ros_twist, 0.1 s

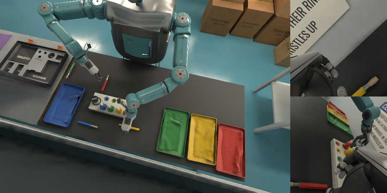R 386 -210 132, 0 1 -100, 53 85 1, 34, tips 15 22 124, 21 71 126, 4 72 126. L 650 74 69, 0 0 -100, -100 0 0, 14, tips 17 -26 106, 17 -68 107, 6 -43 75. Base. Camera 803 213 1003, -38 -8 -92, -25 97 2

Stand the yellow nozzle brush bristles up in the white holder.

right_twist: {linear: {x: 0.000, y: 0.000, z: 0.000}, angular: {x: 0.00, y: 0.00, z: 0.00}}
right_gripper: {position: 0.035}
right_thumb: {thumb_x: 0.000, thumb_y: 0.000, thumb_z: 0.000}
right_index: {index_x: 0.000, index_y: 0.000, index_z: 0.000}
right_middle: {middle_x: 0.000, middle_y: 0.000, middle_z: 0.000}
left_twist: {linear: {x: -0.010, y: -0.008, z: -0.009}, angular: {x: 0.00, y: 0.00, z: 0.00}}
left_gripper: {position: 0.014}
left_thumb: {thumb_x: 0.000, thumb_y: 0.000, thumb_z: 0.000}
left_index: {index_x: 0.000, index_y: 0.000, index_z: 0.000}
left_middle: {middle_x: 0.000, middle_y: 0.000, middle_z: 0.000}
cmd_vel: {linear: {x: 0.000, y: 0.000}, angular: {z: 0.00}}
